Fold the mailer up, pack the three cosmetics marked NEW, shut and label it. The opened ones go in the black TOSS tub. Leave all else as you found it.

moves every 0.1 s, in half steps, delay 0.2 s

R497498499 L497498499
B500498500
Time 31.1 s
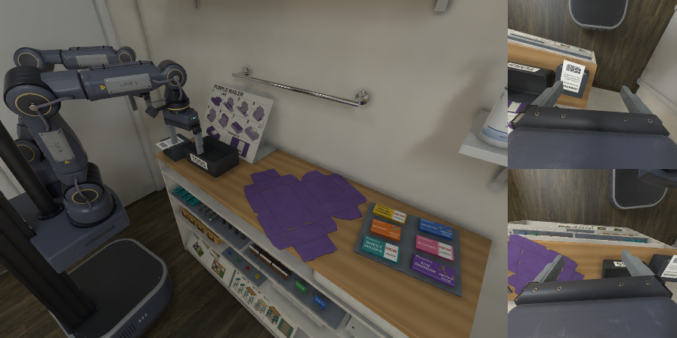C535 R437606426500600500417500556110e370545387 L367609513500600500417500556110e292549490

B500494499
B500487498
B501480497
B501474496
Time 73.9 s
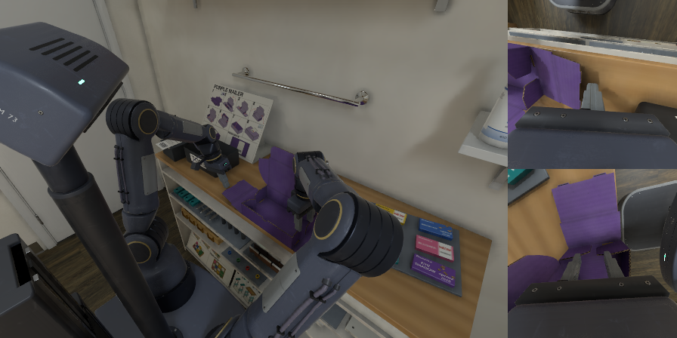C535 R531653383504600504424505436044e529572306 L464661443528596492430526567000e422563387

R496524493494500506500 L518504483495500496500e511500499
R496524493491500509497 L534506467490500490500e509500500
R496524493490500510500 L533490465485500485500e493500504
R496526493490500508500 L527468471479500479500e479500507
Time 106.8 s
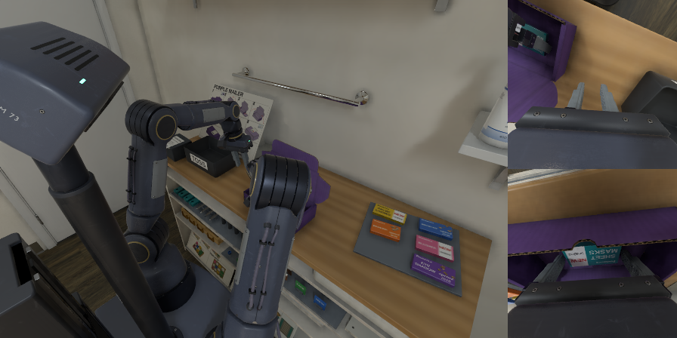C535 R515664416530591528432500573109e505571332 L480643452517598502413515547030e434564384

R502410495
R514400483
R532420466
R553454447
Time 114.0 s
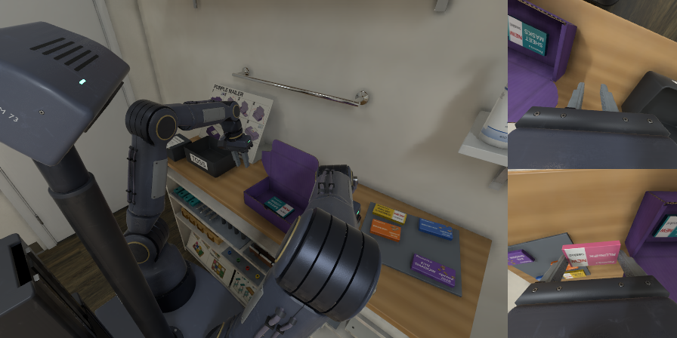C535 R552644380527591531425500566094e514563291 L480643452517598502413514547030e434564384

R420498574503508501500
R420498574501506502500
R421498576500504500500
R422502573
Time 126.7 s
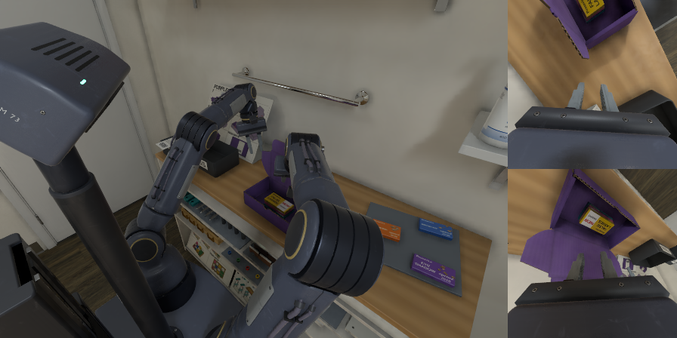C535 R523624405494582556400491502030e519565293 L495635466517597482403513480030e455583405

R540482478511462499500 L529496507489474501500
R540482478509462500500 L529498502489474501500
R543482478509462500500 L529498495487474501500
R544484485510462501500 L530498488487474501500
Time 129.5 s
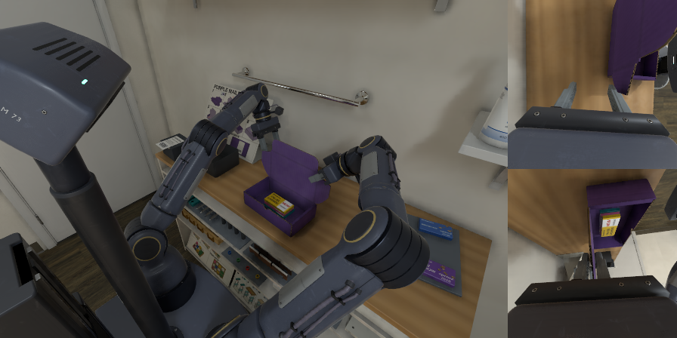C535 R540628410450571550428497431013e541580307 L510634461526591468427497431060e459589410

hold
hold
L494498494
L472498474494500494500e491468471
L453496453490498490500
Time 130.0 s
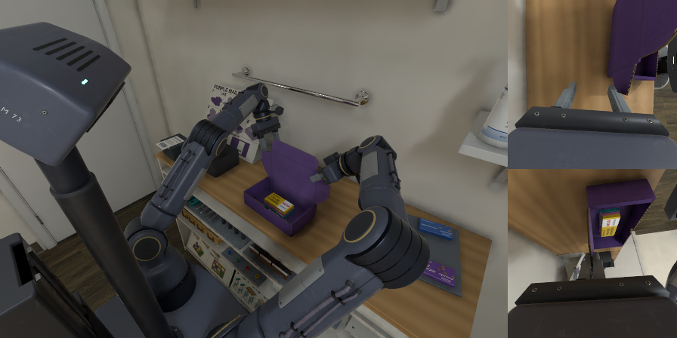C535 R540628410450571550428497431002e541580307 L510634461526591468427497431060e459589410

L455494447488498486500
L472494449486500487500
L485494453486500487500
L497492454487500489500
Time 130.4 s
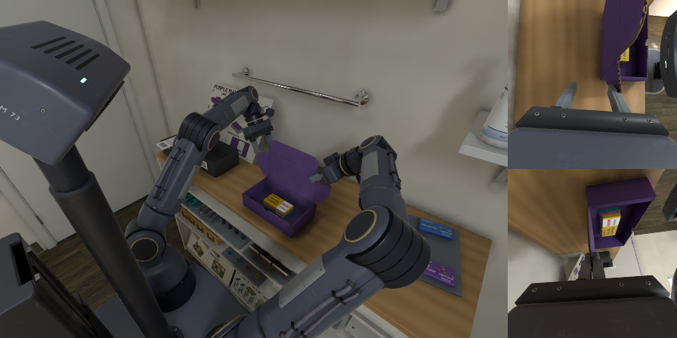C535 R539628409448570549429497429003e541580307 L503633453532587464428498431060e454580402

L507492455487500489500
L518492458484500488500
L529494461484500488500
L534496467486500487482
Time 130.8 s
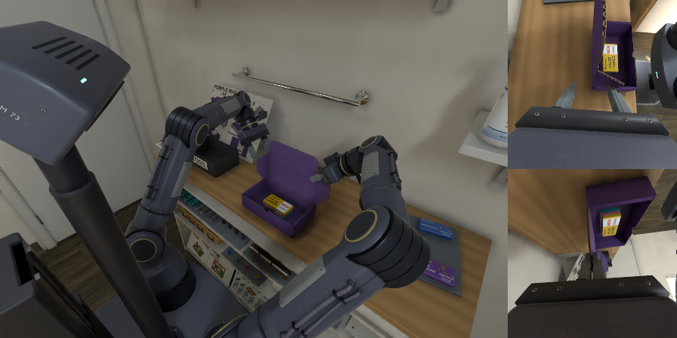C535 R539628409448570549429497429003e541580308 L503632443541579455428498431060e448574398

L536498475486500487500
L534498483486500487460
L526498493489500488460
L514498501492498490460
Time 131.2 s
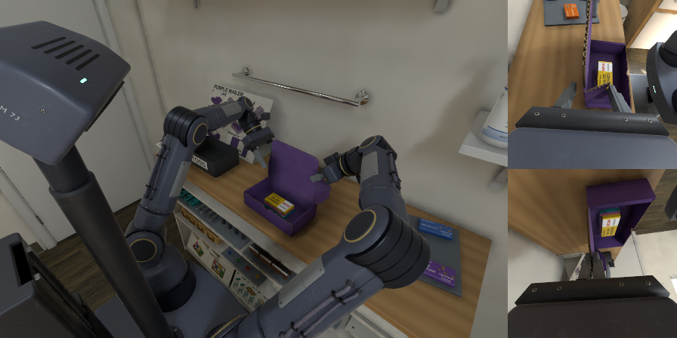C535 R540628410450571550428497431002e541580307 L509632437547571447427497431058e449574398

L504498507497498495470
hold
hold
hold
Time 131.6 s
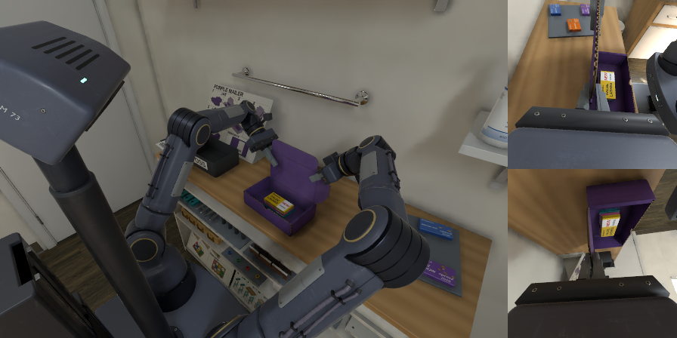C535 R539628410450571550428498431002e541580307 L513632436551564443427497432008e450576401

R499498498500500500500
hold
L497500502
L497500502
R499498498
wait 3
R499498498500500500520
hold
hold
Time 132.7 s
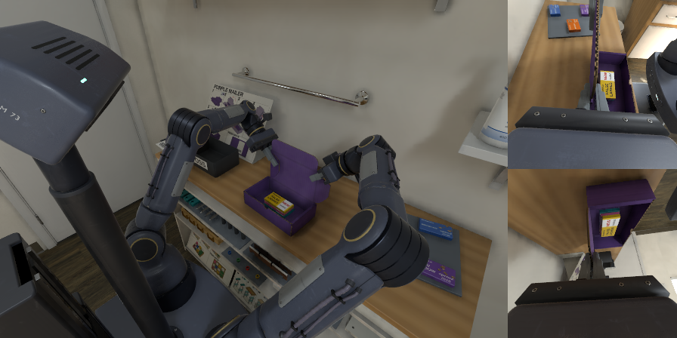C535 R539628410450571550428498431002e541580308 L513632436551564443427498432007e450576401

hold
hold
hold
R502494495
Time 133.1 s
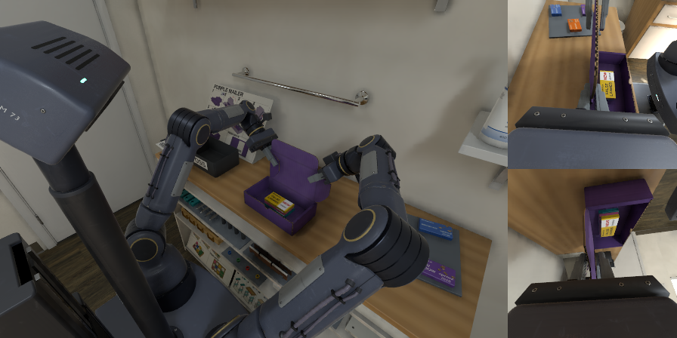C535 R540628410450571550428498431022e541580308 L513632437552564443427498431007e450576401

R518472479
R535454469501502497478
R547460485504502486500
R546482504505502476500
R537510505507502471500
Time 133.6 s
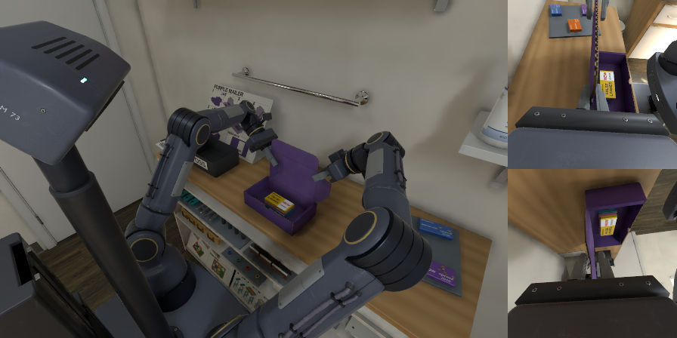C535 R544622407451571550427498431022e540579305 L513632437552564443427498431007e450576401

R524530494506502469500
R514542483507502471500
R502542478506502474500
R491526468504502482500
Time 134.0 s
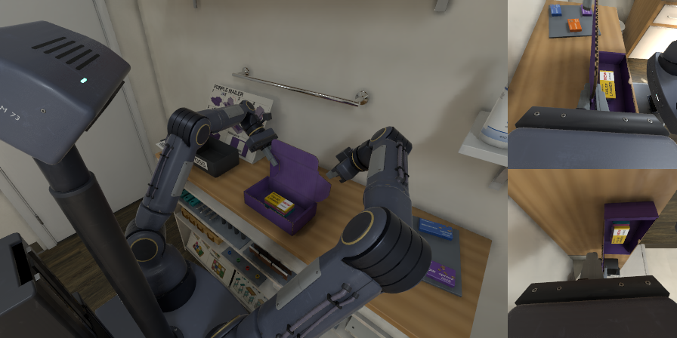C535 R552624407466577554428515432000e539577304 L513632437552564443427498431007e450576401

R481506462
R470498459500500500500
R462498464
R454498475
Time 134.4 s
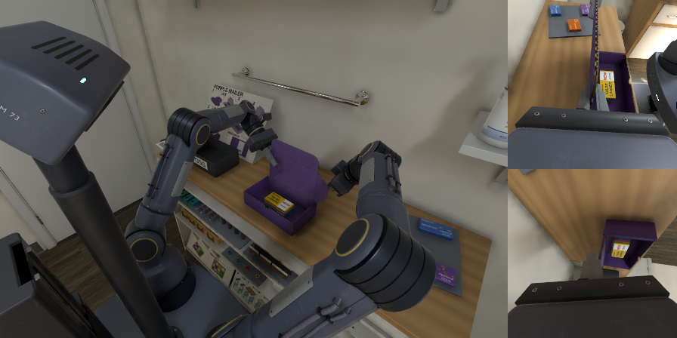C535 R551630401477579557430527434000e534573296 L513632437551564443427498432007e450576401

R449496487
R450496505
R455498518
R466498526
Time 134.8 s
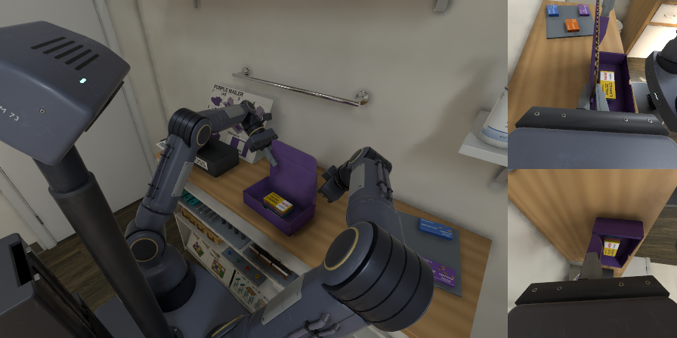C535 R541629395477579557430527434000e528569290 L513632436550564442426497433007e450577402

R477500524 L498500501503496498500
R484504513 L496500497512498489500
R487510501 L494502494522498478500
R488514495 L493504492527500474500
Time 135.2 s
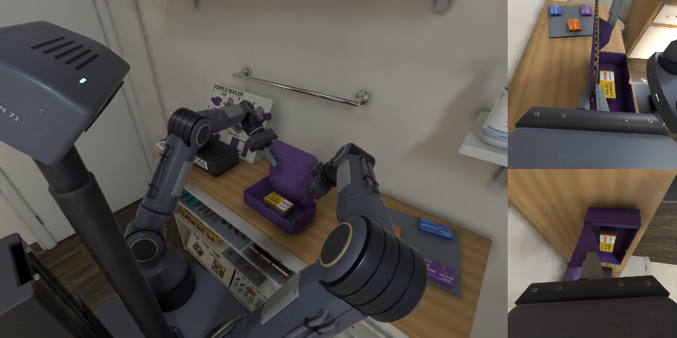C535 R535630400476579556430526434000e528570293 L513632437552564444427500432007e448575400

R490516494 L493504492527500471500
R493518495 L494506494527500471500
R493520495 L493508495526500472500
R495522496 L495510496526500472500
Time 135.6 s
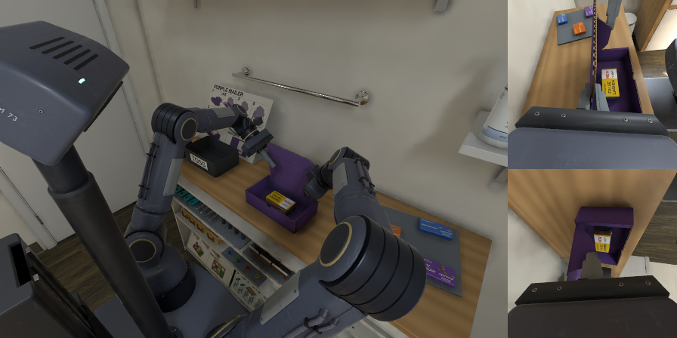C535 R533633399476579557430526434000e528569292 L511632436565562456430527434007e439569395

R496524497 L495512496527500471500
R497526499 L495514496527500471500e474492494
R498526501 L495516496526500472500
R498528501 L498518497526500472500
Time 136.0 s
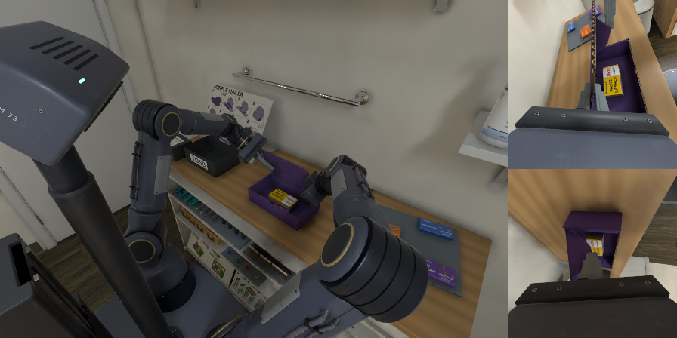C535 R533637399476579557430526434000e529570292 L510634435576556467437550440007e432566393

R503518498 L498516497524500473500
R521480479 L499510498515500485500
R533436465
R524406473
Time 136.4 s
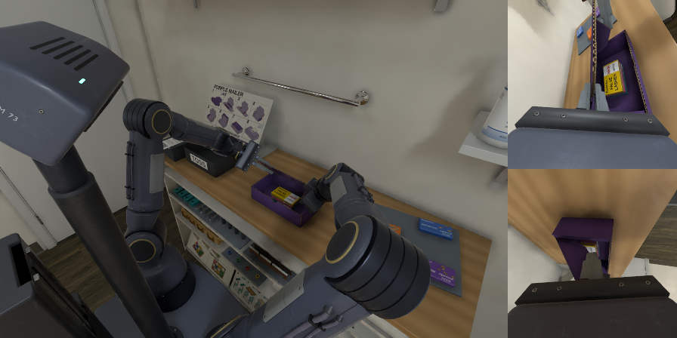C535 R534642398476579556430526433000e530571292 L510638435587544477451573453007e427565394

R502400495
R472408520
R451432539
R430466560
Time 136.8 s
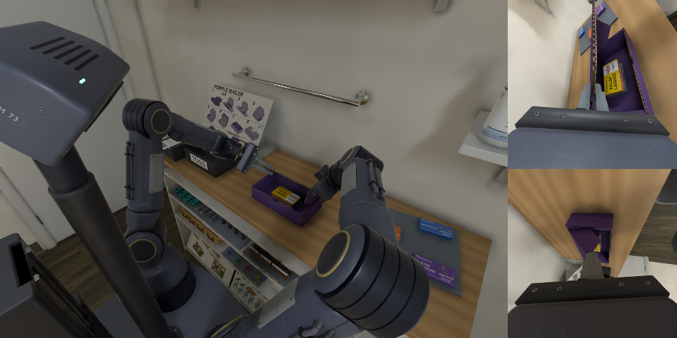C535 R538625394476579557430526434000e525568288 L510638435587544478451574454007e427565394

R420496570
R418510571
R415512573
R415512573
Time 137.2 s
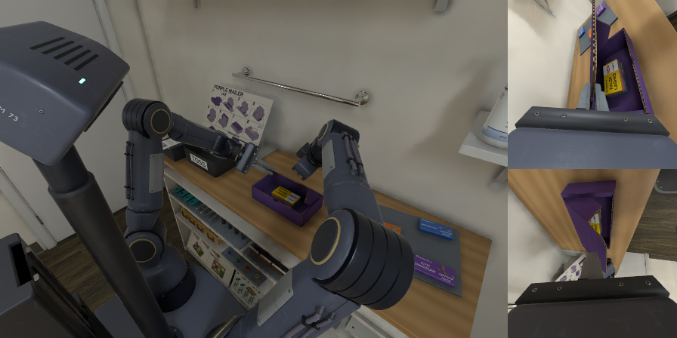C535 R522617408476579556430526433000e526569299 L510638435587544478451574454007e427565394

R425510562
R452506538
hold
hold
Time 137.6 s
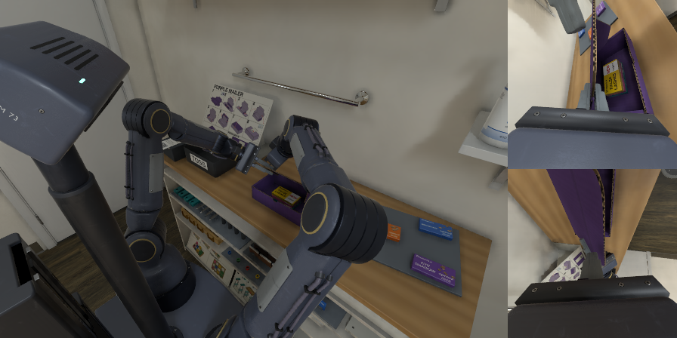C535 R507620421476579556430526433000e524570310 L510638435587544478451574454007e427565394

hold
hold
hold
hold
R501498497
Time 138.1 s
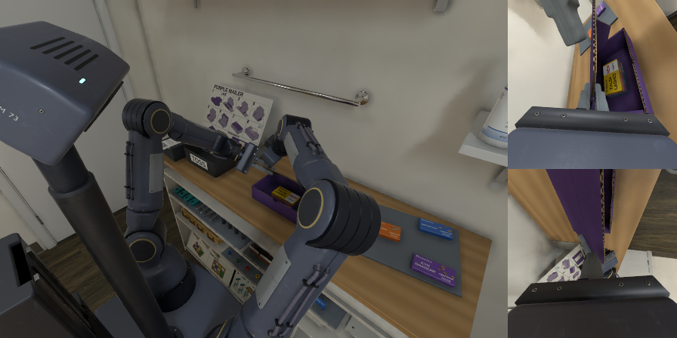C535 R505620423476579556430526434000e524570312 L510638435587544478451574454007e427565394

hold
hold
R497500495500498500500
R489508488500494500500
R480516481500490500500
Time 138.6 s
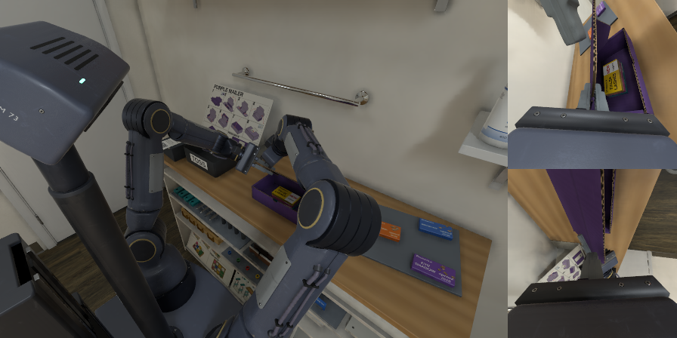C535 R505620423476579556430526434000e524570312 L510638435587544478451574454007e427565394

R478526478500492500500
R478538478 L500498500499500498500
R484548484
R492552490
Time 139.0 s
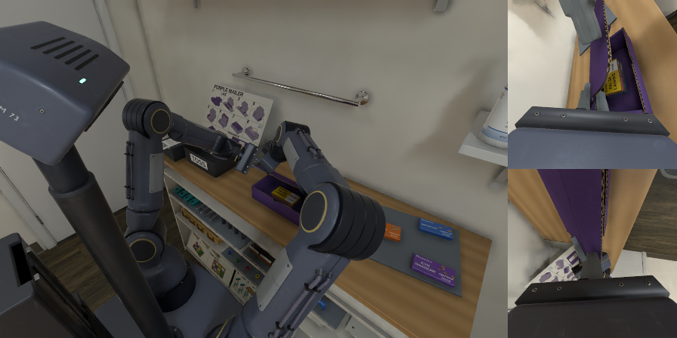C535 R502624420473579556434527430000e525570310 L509639434587544477450574455007e427565394

R498552497 L501496502501498497500
R502550499 L499496498503498494500
R506544503 L498496497503498494500
R511540508 L498496497503500494500
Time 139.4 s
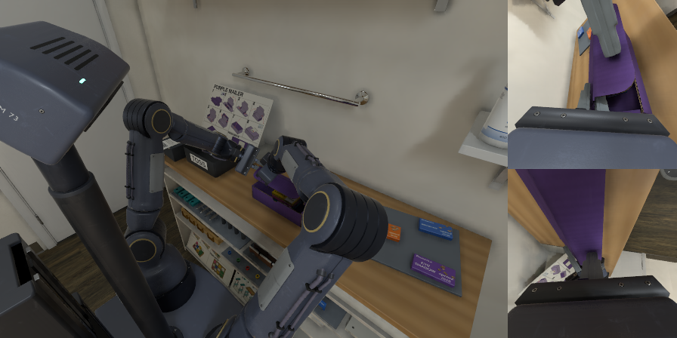C535 R501633419473578556434527430000e526570310 L509640434588543478452576456007e427566394

R512540509 L497498495506500490500
R508538507 L494502494508500486500
R504534503 L492504490512500484500
R502532499 L491506489514502483500
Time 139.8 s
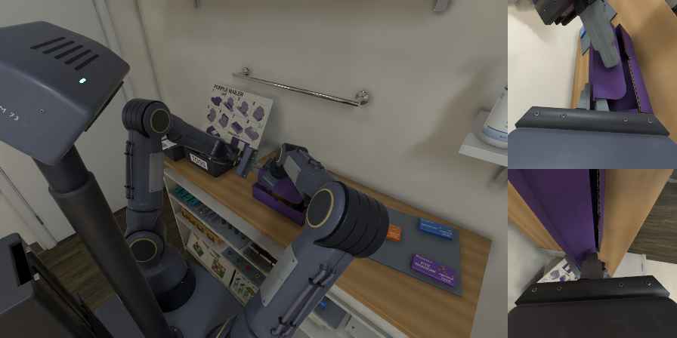C535 R503640421473578556434527430000e528573314 L509641434591538482458582462007e426566395

R501530497 L492506486514504483500
R500528496 L492508486514504483500
R500524496 L493508488514504483500
R500522496 L493510488512504484500
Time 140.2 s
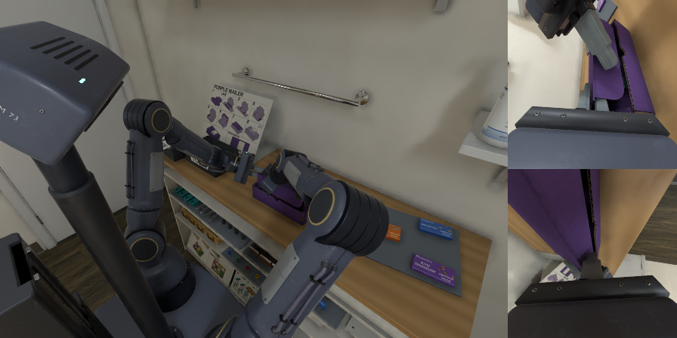C535 R502645420472579555434526430000e529573315 L508644433595529487468591473007e426567397

R501516497 L495506491508504489500
R501504497
R492476490 L496498493
R488450482 L496498493498502501500
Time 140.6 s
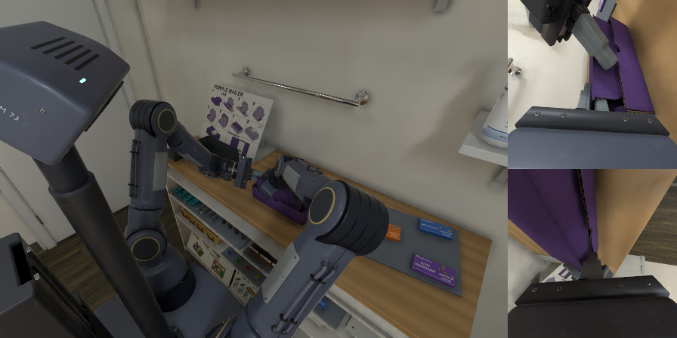C535 R501648419472579555434526430000e529573315 L507645433597523488475595479007e428568400

R495430487
R511432499
R541464507
R564496508
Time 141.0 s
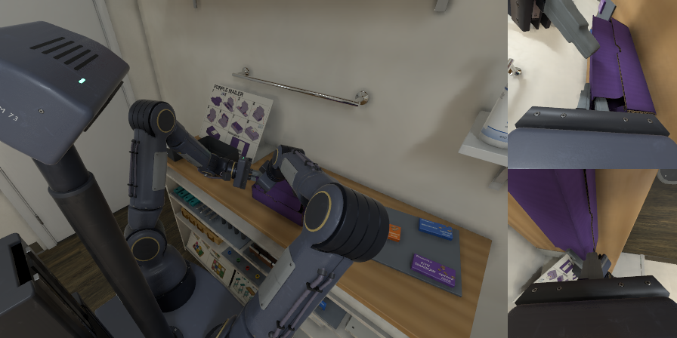C535 R500637417473579555434526430000e526571310 L507645432596523487475594478007e428568399

R560526505
R544538505
R523528501
hold
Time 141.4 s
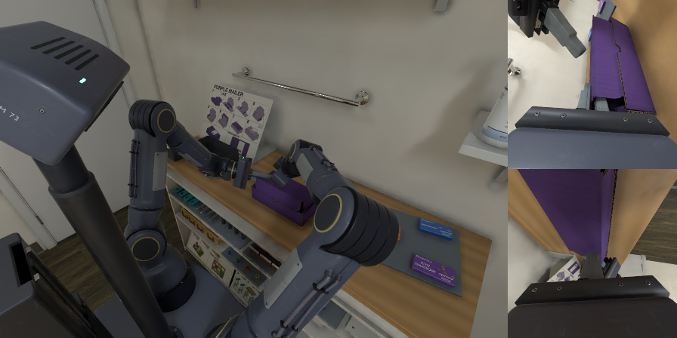C535 R512638419473579555434526430000e530573310 L507645432596523487474594478007e428568399

R501502497
hold
L499498498502502499518
hold
L499496498
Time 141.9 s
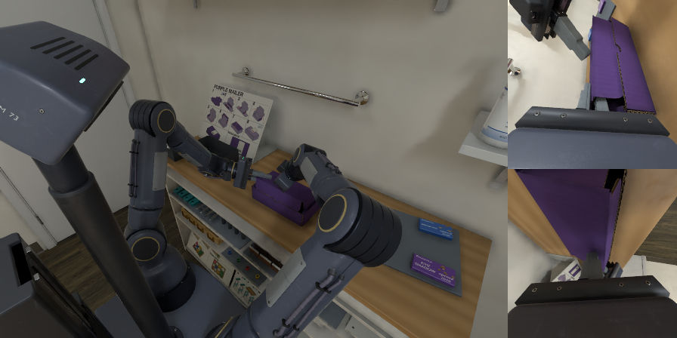C535 R514640419473579555434526430000e532574311 L507645432596523487474594478007e428568399

L499496498500500500500
L495496498
L467490502
L436482508
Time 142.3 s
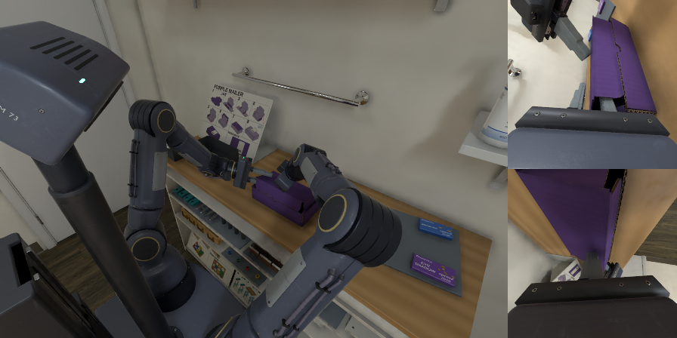C535 R514640419473579555434526430000e532574311 L507645432596523487474594479025e428568399

L416474510
R499502498 L415470511e448488481
R498512497 L418474509
R499524494 L433482507
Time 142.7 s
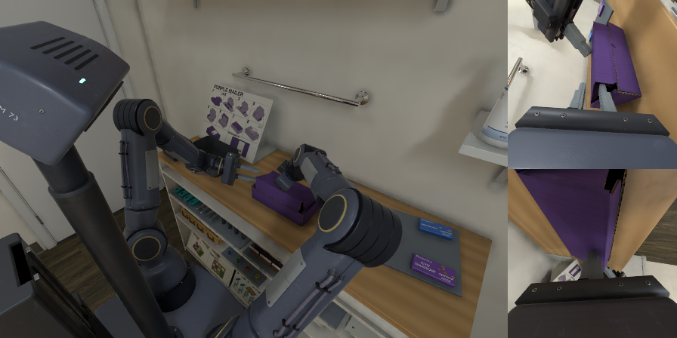C535 R514640419473579555434526430000e532574311 L493641434596523487475594479025e419566398

R499532494 L461490504
R497534495
R497534495
R497530495
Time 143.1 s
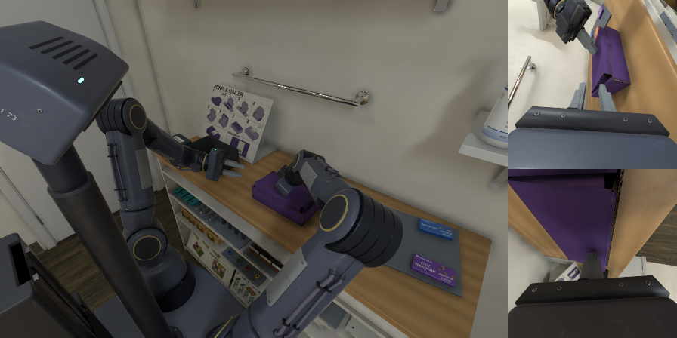C535 R514645418473579555434526430000e533575311 L482638435596523487475594479025e411565394

R498522497 L499498498
R498510497
R498506497
hold
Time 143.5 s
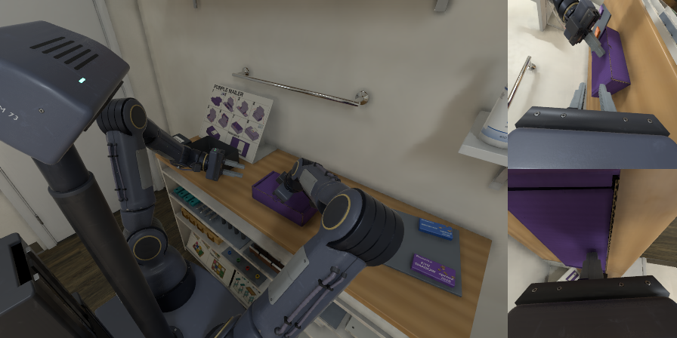C535 R513650418473579555434526430000e534576313 L482638435596523487474594479025e411565394

hold
R508464493 L466496496501500497500
R523430487498500501540 L432492492504500495500
R554434477501512502540 L417486491506502494500
R584468469500524504540 L419488495505502497500
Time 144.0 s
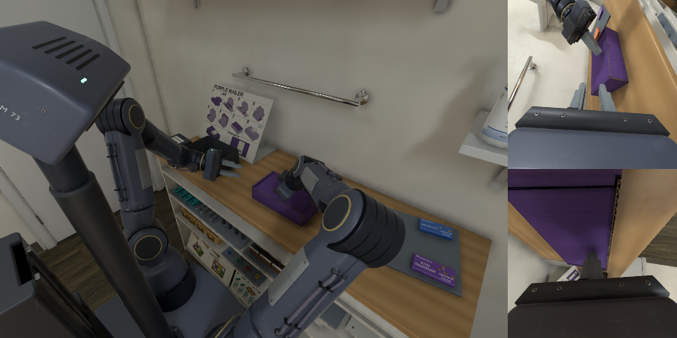C535 R516643417473579555434526430000e533574310 L475637435597522487476595480025e407564393

R600492465499532507540 L423492502505502497500
R603500463498534508540 L423494509506502494500
R602504461498536508540 L421498519504502495500
R603504463499536507540 L424500524504502495500
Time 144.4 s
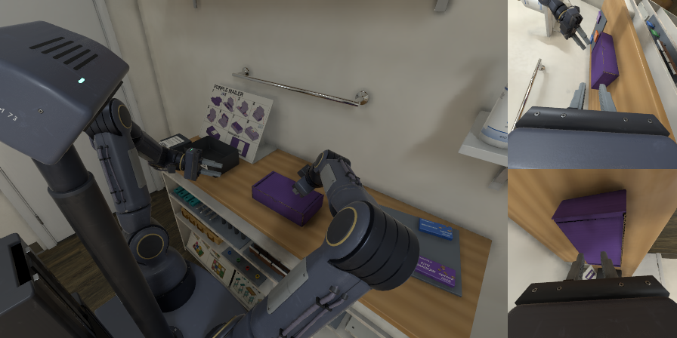C535 R533640411480578559421523443038e533573303 L460636435597520487478596483025e403564391

R602504461499536507540 L426500528504502495500
R600502462499536507529 L426502532505500497500
R604502460499538507500 L425502535507500496500e501528552
R600504462499536507500 L429502533506502494500e484530550
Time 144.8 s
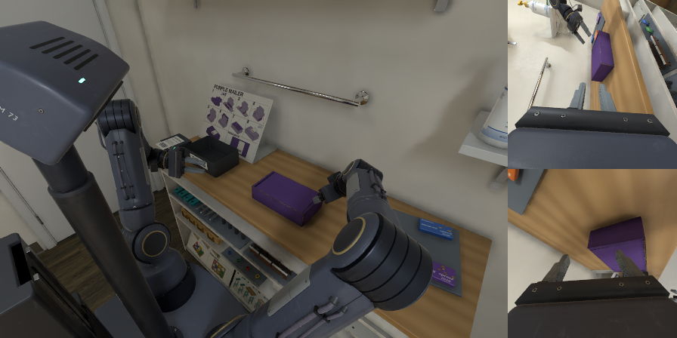C535 R555641403492578562407517467095e533573297 L443636441598517487481597487025e406567399

R604506460499536507500 L427502534504502495500e473532547
R601506460498536508500 L427502534504500495500e465532540
R599504461497536506500 L429502533504500495500e444530527
R599504461498536505500 L430502534504500495500e424530512
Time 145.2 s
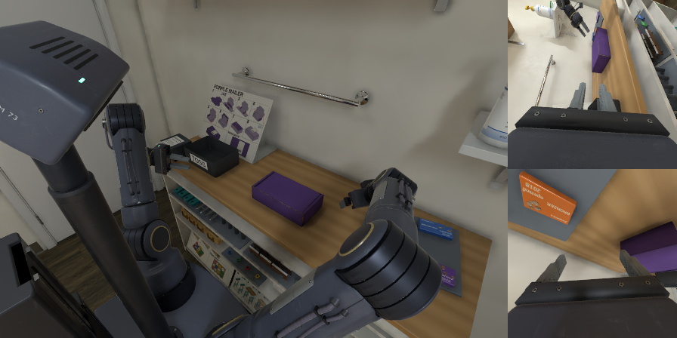C535 R581642394506579561401510496103e536574295 L425636450598514487485598491025e402575411

R600506462499536507500 L428502535506500494500e415532504
R606508464499536507500 L426504536507500496500e411538501
R604512474499536507500 L429506537505500497500e414544502
R607520482499538507500 L432510542504500495500e415554504
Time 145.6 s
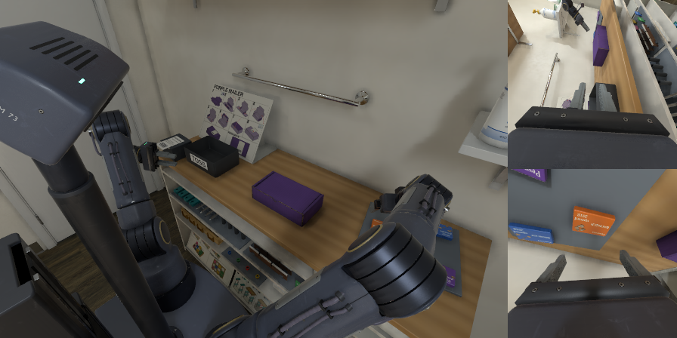C535 R600643387516580558402506520103e538577296 L412637456598511487488599495025e389580413

R605528499498534505500 L442518548506500494500e423566511
R602534510498530505500 L450526553506500494500e432576517
R598536519 L459530557506500494500e444584522
R589532519502506499500 L467530555e454584524
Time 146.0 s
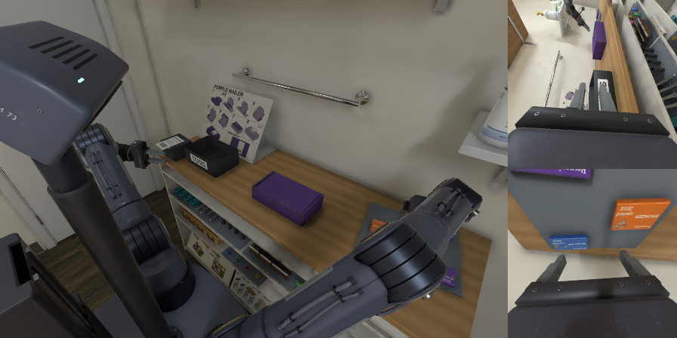C535 R623648385526582551410501544103e546584304 L398641467599509486491600499025e371592415

R554522511 L482520533503500498500e474556515
R519506501 L496506509
hold
R499498498
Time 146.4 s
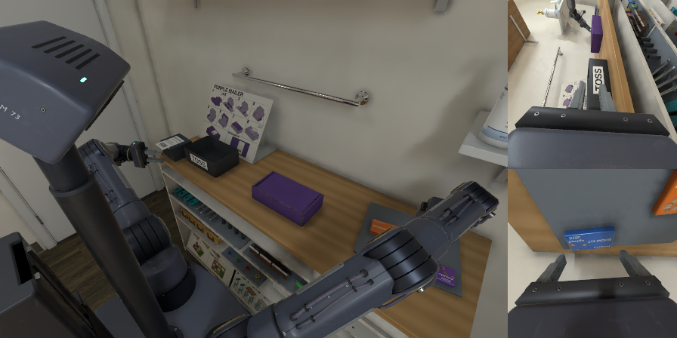C535 R638654388528582550413500549103e556600315 L392646476599507486493600501025e361608419

hold
hold
hold
L503498496
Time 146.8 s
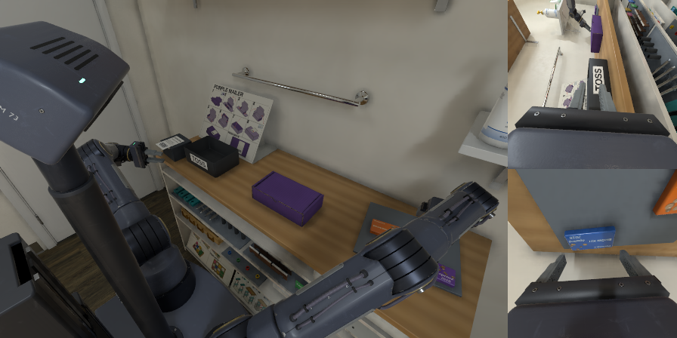C535 R638654388528582550413500549103e556601315 L392646476599507486493600501025e361608419

hold
hold
hold
R501514497
R501530497500498500500
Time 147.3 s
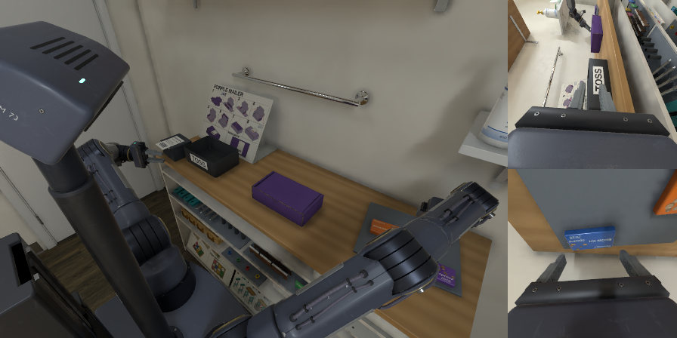C535 R638654388528582550413500549103e556601315 L392646476599507486493600501025e361607419

R501538497
R499536498
R499522498
hold
